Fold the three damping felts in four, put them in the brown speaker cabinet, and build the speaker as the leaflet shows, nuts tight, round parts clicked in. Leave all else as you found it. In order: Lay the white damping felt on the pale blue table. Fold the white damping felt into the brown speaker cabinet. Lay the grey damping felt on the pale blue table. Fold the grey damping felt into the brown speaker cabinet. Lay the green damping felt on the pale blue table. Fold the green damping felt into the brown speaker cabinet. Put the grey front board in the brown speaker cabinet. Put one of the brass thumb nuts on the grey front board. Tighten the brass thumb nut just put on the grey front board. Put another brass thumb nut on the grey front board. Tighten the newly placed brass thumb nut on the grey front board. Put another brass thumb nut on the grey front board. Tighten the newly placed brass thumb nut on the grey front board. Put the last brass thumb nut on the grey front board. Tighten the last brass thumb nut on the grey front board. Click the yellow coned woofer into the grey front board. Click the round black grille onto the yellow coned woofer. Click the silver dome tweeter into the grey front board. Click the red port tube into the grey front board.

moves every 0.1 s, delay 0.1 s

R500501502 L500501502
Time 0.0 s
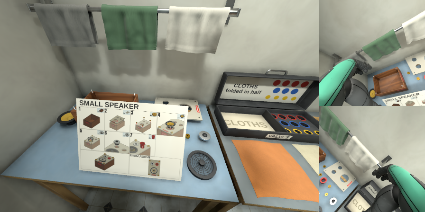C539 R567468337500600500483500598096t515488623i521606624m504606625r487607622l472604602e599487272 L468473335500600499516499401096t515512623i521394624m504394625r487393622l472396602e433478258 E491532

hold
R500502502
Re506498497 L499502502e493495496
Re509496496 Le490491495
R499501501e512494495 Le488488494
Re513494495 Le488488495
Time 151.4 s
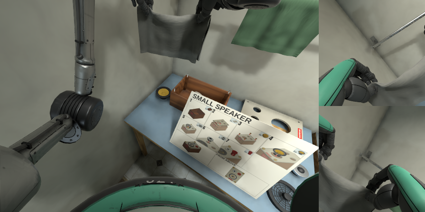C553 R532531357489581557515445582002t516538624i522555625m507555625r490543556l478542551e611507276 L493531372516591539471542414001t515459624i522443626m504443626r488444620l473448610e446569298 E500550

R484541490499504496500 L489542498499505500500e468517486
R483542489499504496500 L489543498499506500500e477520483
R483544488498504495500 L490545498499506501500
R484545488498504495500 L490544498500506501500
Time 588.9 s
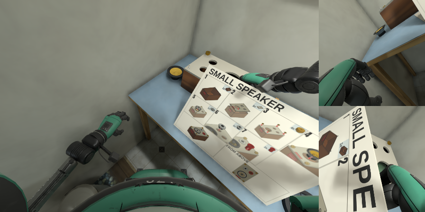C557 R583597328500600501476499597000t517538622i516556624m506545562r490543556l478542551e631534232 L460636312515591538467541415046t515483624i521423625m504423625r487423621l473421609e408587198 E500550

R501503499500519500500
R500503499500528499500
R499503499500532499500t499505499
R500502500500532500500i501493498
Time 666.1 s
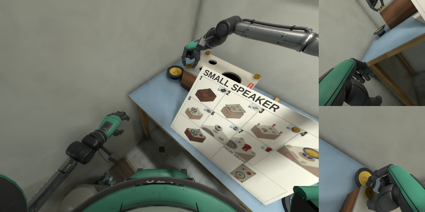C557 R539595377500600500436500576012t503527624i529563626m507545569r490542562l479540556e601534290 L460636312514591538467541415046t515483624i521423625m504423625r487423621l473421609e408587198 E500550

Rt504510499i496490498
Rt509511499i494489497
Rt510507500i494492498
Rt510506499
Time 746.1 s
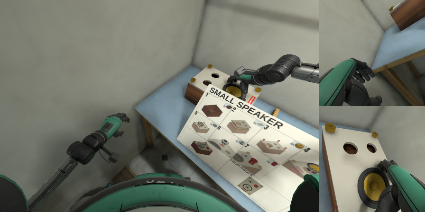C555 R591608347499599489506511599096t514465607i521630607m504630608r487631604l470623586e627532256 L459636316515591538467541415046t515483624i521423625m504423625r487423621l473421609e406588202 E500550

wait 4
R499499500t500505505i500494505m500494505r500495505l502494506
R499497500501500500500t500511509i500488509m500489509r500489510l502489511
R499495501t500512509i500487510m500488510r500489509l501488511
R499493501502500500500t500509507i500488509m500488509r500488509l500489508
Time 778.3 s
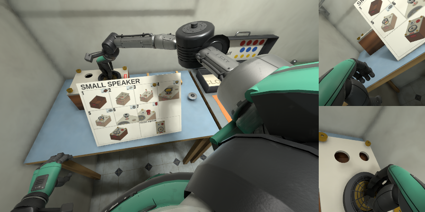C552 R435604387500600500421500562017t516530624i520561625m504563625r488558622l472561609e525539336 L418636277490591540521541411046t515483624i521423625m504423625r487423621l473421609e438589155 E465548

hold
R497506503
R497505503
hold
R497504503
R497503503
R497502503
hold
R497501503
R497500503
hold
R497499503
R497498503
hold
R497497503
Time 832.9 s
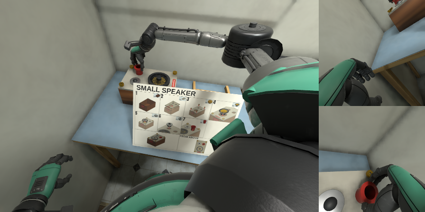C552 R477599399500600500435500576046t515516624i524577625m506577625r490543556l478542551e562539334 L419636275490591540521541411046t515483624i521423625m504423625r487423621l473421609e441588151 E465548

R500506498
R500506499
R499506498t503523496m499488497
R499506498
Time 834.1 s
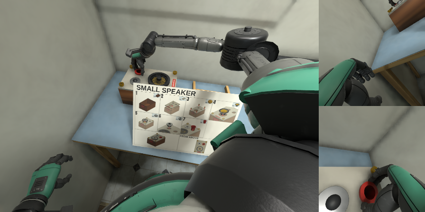C552 R477607399500600500435500576046t516515625i524577625m506576625r490543556l478542551e561541334 L419636275490591540521541411046t515483624i521423625m504423625r487423621l473421609e441588151 E465548

R500505498
R500500498
hold
hold
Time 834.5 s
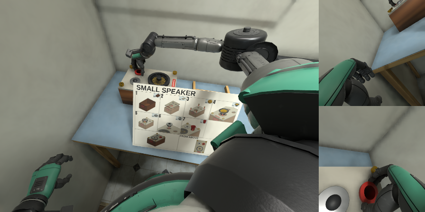C552 R476607399500600500435500576046t516515625i524576625m507576625r490543556l478542551e561541334 L419636275490591540521541411046t515483624i521423625m504423625r487423621l473421609e441588151 E465548

hold
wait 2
Rt500514498i499494500m500494499
Rt500502500i500499500m500499500
R500499498t500499500i500501500m500501500
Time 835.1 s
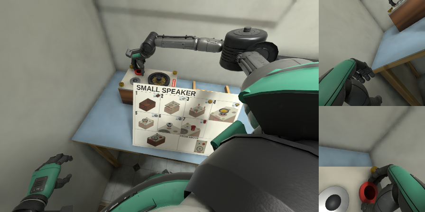C552 R477607399500600500435500576047t516515625i524577626m507577625r490543556l478542551e561541334 L419636275490591540521541411046t515483624i521423625m504423625r487423621l473421609e441588151 E465548

Rt500499500i500501500m500501500
Rt500499500i500502500m500502500
Rt500498500i500503500m500502500
R499500498t500495500i500505500m500505500r500499502l500499502
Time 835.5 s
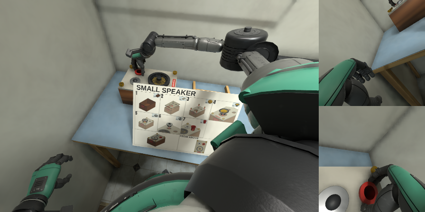C552 R477607399500600500435500576052t516512625i524579626m507579625r490543556l478542551e561541334 L419636275490591540521541411046t515483624i521423625m504423625r487423621l473421609e441588151 E465548

Rt500497500r500499504l501498503
Rr500497505l501498505
Rt499501500r500499506l500499503
Ri499500500
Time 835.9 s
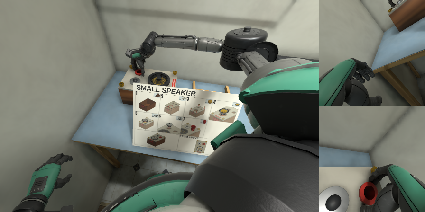C552 R476607399500600500435500576059t516509625i524583626m507583625r490540561l479540555e561541334 L419636275490591540521541411046t515483624i521423625m504423625r487423621l473421609e441588151 E465548

Rr500501503l500500502
Rr500500502
Rr500500502
Rl500500502
R500499499
R500496499l501500501
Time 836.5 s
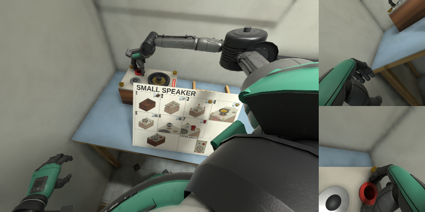C552 R476607399500600500435500576058t515510625i523583626m507583625r490540566l478539558e561541334 L419636275490591540521541411046t515483624i521423625m504423625r487423621l473421609e441588151 E465548

R500494498l501500501
R499493498
R499494498
hold
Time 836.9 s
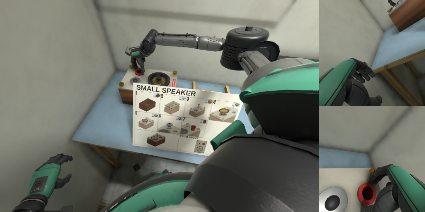C552 R476604399500600500435500576058t515510625i523583626m507583625r490541566l479539560e561541334 L419636275490591540521541411046t515483624i521423625m504423625r487423621l473421609e441588151 E465548

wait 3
Ri500499500m500498500
Rt500506500i500493500m500493500
Rt500511500i500488500m500488500
Rt500511500i500493500m500495500
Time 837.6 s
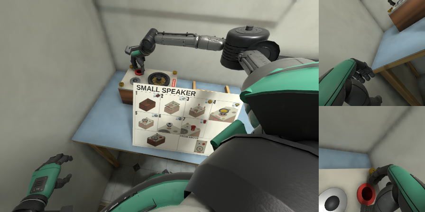C552 R476604399500600500435500576055t515511625i523581626m507581626r490541566l479539560e561540334 L419636275490591540521541411046t515483624i521423625m504423625r487423621l473421609e441588151 E465548

Rt500504500i500495500m500495500
Ri500499500m500499500
Rt501506498i500495499m500495499r500500499l500500499
Rt500502500i500499500m500499500r500499500l500499500
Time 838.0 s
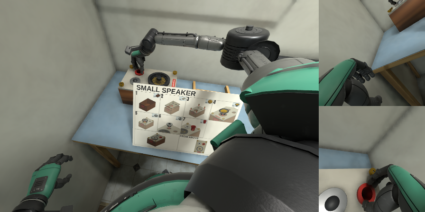C552 R476604399500600500435500576037t515520625i523572626m507572625r490541566l479539560e561540334 L419636275490591540521541411046t515483624i521423625m504423625r487423621l473421609e441588151 E465548

Rt500501500
Rr500500501
hold
Rl500501500
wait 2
R500502498
R500505498
R500508498
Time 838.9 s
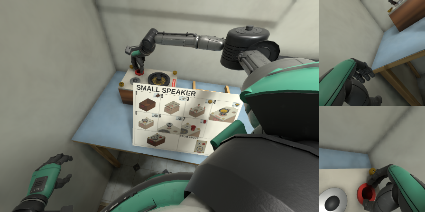C552 R476604399500600500435500576034t515522625i523571626m507571625r490540566l478539560e561541334 L419636275490591540521541411046t515483624i521423625m504423625r487423621l473421609e441588151 E465548

R500508499
R500509498
R500510498
R501511498i501501500
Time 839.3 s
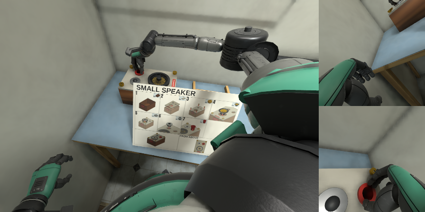C552 R476605400499600500435499576034t515522625i523570625m507571625r490540566l478539560e561541335 L419636275490591540521541411046t515483624i521423625m504423625r487423621l473421609e441588151 E465548

R501511498 L499501500
hold
R501512498i501502501m499502501
hold
Rt500501500
Ri501503501
Rm500502501
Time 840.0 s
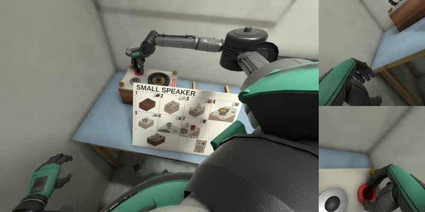C552 R476605400499600501435499576034t515522624i524570625m506571625r490540566l478539560e561541335 L419635275490591540521541411046t515483624i521423625m504423625r487423621l473421609e440588152 E465548

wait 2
R501513498t501501500i501504501
R501514498
R501516498
R501517498
R501517498t501501500m501502501
R501518498
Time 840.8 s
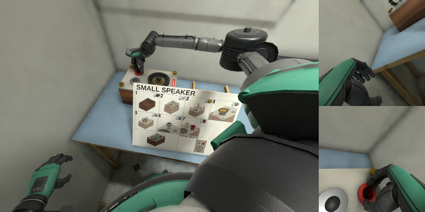C552 R476605400499600501435498576034t515522624i524570625m506571625r490540566l478539560e561542335 L419635275490591540521541411046t515483624i521423625m504423625r487423621l473421609e440588152 E465548

Ri501504501
R501519498i500505501
hold
Ri500502500
Ri500499499m500503503
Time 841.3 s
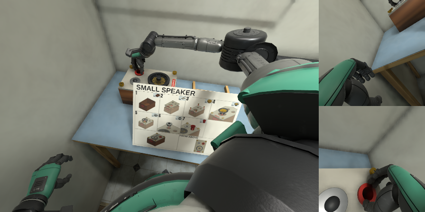C552 R476606401499600501435498576037t515521624i524575626m506571624r490540566l478539560e560542335 L419635275490591540521541411046t515483624i521423625m504423625r487423621l473421609e440588152 E465548

Rt501505500i500495499m500501502r500500499
Rt501513498i499491498m500497500r500500497l501500498
R500504500500500500500t502520495i499488498m500493499
R500508499499500499500t502522495r500500497l501500497
R501510498t502519495i499491498r500500497
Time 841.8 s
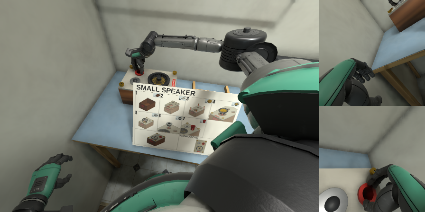C552 R476606400499600501435499576032t514522624i524571625m506568624r490540564l479539558e561542335 L419635275490591540521541411046t515483624i521423625m504423625r487423621l473421609e440588152 E465548

R501507497499499499500t501515497i499494499m500501500r500500497l501500498
R501504498t501510498i499495499m500504501r500500497l500500498
R500501499t501506499i499496499m500505501r500500497l500500498
R500500499t501504499m500504501l500500498
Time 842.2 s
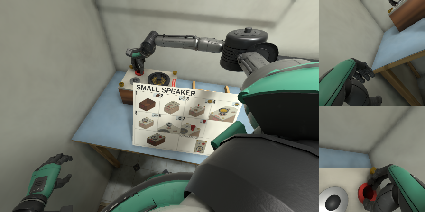C552 R476605400499600501435499576030t515523624i524572625m506566623r490540561l479540555e561542335 L419635275490591540521541411046t515483624i521423625m504423625r487423621l473421609e441588151 E465548

R500499498t501503500i499497500m500503501r500501498l500501498
Rt500502500i500498500m500503501r499502500l500501499
Rt500501500r499501501l500500501
Rr500500503l500500502
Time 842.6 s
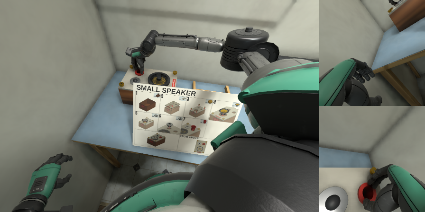C552 R477605399500600500434500576033t515524624i524572626m506570625r490541559l479540553e562541334 L419635275490591540521541411046t515483624i521423625m504423625r487423621l473421609e441588151 E465548

Rt500499500i499499500m500502501
Rt500495500i500504500m500506501r500500502l500500502
Rt500488500i500510500m500511500r500500502l500500503
Rt500487500i500512500m500512500r500500502
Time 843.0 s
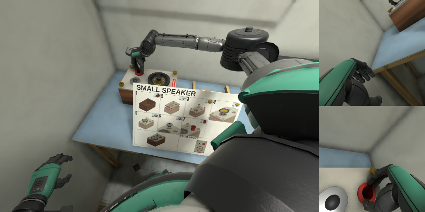C552 R477605399500600500435500576038t515521624i524574626m506574625r490541562l478540556e561541334 L419635275490591540521541411046t515483624i521423625m504423625r487423621l473421609e441588151 E465548

Rt500490500m500509500r500500502
Rr500500502l500500501
Rr500500502
Rr500500502
Rl501500501
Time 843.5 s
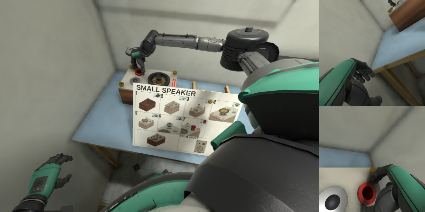C552 R477605399500600500435500576061t515509624i524584626m506585625r490541565l478540558e561541334 L419635275490591540521541411046t515483624i521423625m504423625r487423621l473421609e441588151 E465548

hold
Rl501499501
Rr500499500
hold
R499501499
R499503499
R500505498
R500506498
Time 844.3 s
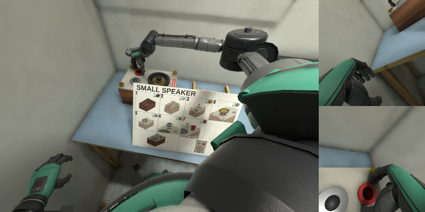C552 R476606399500600500435500576061t515508624i524584626m506585625r490540566l479539559e561542334 L419635275490591540521541411046t515483624i521423625m504423625r487423621l473421609e441588151 E465548

R500505498
hold
hold
Rt500505500i500496500m500495500
Rt500511500i500490500m500490500
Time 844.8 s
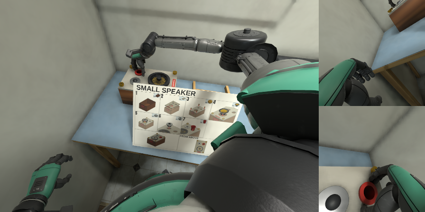C552 R476607399500600500435500576062t515508624i524584626m506585625r490540566l479539559e561542334 L419635275490591540521541411046t515483624i521423625m504423625r487423621l473421609e441588151 E465548

Rt500512500i500488500m500488500
Rt500502500i500499500m500499500
Rt501508499i499499499m500499499r500501498l500500499
Rt501515498i499496499m500496498r500500497l500500497
Rt501516497i499494499m500494498r500500497
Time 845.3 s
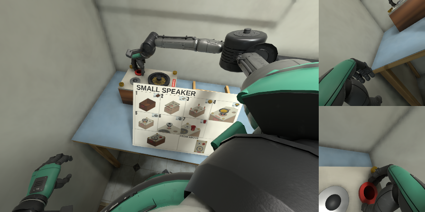C552 R476607399500600500434500576049t515515624i524579625m506579625r490540565l479539559e561542334 L419635275490591540521541411046t515483624i521423625m504423625r487423621l473421609e441588151 E465548

Rt502518497i499491499m500491498r500500497l501500497
Ri499490499m500490498r500500497
Rr500500497l501501498
Rr500500497l500500498
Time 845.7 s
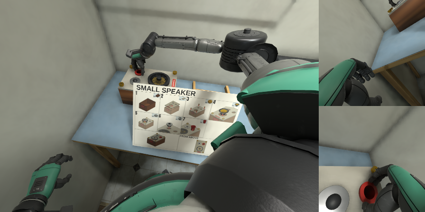C552 R477607399500600500434500576047t514516624i524578625m506578625r490540561l479539555e561542334 L419635275490591540521541411046t515483624i521423625m504423625r487423621l473421609e441588151 E465548

hold
R499500498r500501497l500500498
R499499498
hold
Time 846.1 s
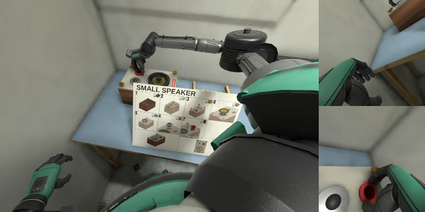C552 R477607399500600500434500576047t514516624i524578625m506578625r491540558l479540553e561542334 L419635275490591540521541411046t515483624i521423625m504423625r487423621l473421609e441588151 E465548

R499498498m500491498r499501499l500501499
R500497498
hold
R499497499r500502499l500501499
R500500498
hold
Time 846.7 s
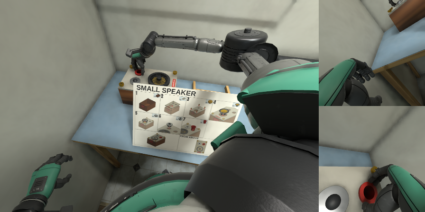C553 R477607399500600500434501575046t515516624i524578625m506578625r490542556l478541551e561542334 L419635275490591539521541411046t515483624i521423625m504423625r487423621l473421609e441588151 E465548

R500500498
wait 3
Rt501510499i500495499m500496499
Rt500501500i500499500m500499500
Rt500499500i500501500m500501500
Rt500499500i500502500m500501500
Rt500498500i500502500m500502500
Rt500498500i500503500m500502500
Rt500494500i500505500m500506500r500499502l500499501
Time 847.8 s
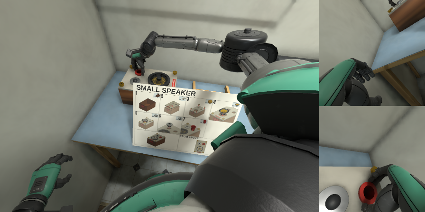C552 R477607399500600500434500576052t514514624i524580625m506580625r490543556l478542551e561542334 L419635275490591540521541411046t515483624i521423625m504423625r487423621l473421609e441588151 E465548

Rm500505500r500498506l501498505
Rr500499504l500499504
Rt501499500r500497504l501498504
Rr500498504l500499504
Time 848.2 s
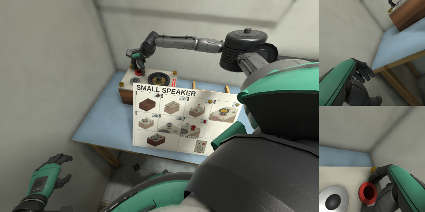C552 R477607399500600500434500576062t514508624i524585625m506585625r490541560l478540555e561542334 L419635275490591540521541411046t515483624i521423625m504423625r487423621l473421609e441588151 E465548

Rl501500504
hold
Rr500500502
Rr500501501l500500501
R499499498t500495500i500505500m500505500r500501501
R499497498t500489500i500511500m500511500
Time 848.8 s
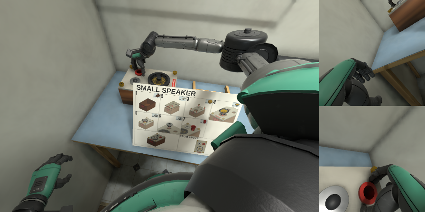C552 R477607399500600500435500576062t515508624i524585625m506585625r490540565l479539559e561542334 L419635275490591540521541411046t515483624i521423625m504423625r487423621l473421609e441588151 E465548

R500493498t500485500i500515500m500515500r500500501
R502489498t500484499i499512500m500516500
R504485497t500490498i499508499
R509481495500501500500i500506499
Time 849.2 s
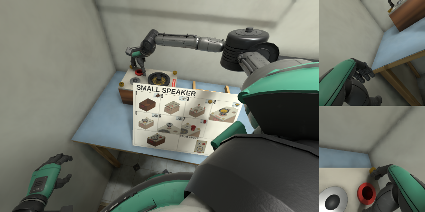C552 R477604399500600500435500576093t515493624i524600626m506601626r490540566l479539560e562541334 L419635275490591540522541411046t515483624i521423625m504423625r487423621l473421609e441588151 E465548

R514479494
R520479492500502500500
R525481490500503500500
R528483489500503500500
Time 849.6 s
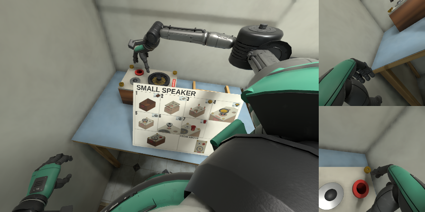C552 R482596397500600500436500577096t515488623i524606624m506606625r490540566l479539560e569539333 L419635275490591540522541411046t515483624i521423625m504423625r487423621l473421609e441588151 E465548

R530486489499503500500
R533489489499503500500
R536492489499503500500
R538496488500503500500
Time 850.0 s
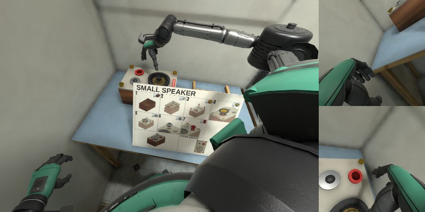C552 R495590394500600500439500579096t515488623i524606624m506606625r490540566l479539560e581537328 L419635275490591540521541411046t515483624i521423625m504423625r487423621l473421609e441588151 E465548

R538498488500503500500
R539499488500503499500
R539499488499503499500
R539499488499503500500
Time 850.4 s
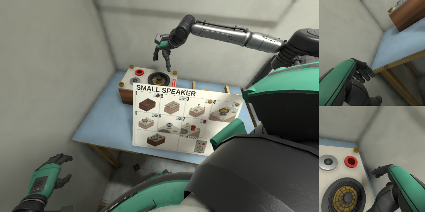C552 R511588390500600500443499582096t515488623i524606624m506606625r490540566l479539560e594536319 L419635275490591540521541411046t515483624i521423625m504423625r487423621l473421609e441588151 E465548

R539499488500503500500
R539499488500503500500
R539499488499503500500
R539499489499503500500
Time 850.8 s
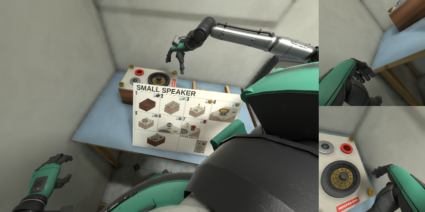C552 R527588386499600500447499585096t515488623i524606624m506606625r490540566l479539560e604535309 L419635275490591540521541411046t515483624i521423625m504423625r487423621l473421609e441588151 E465548

R539499489500503499500e519501472
R539499488500503499500
R539499488500504500500
R539499488500504500500
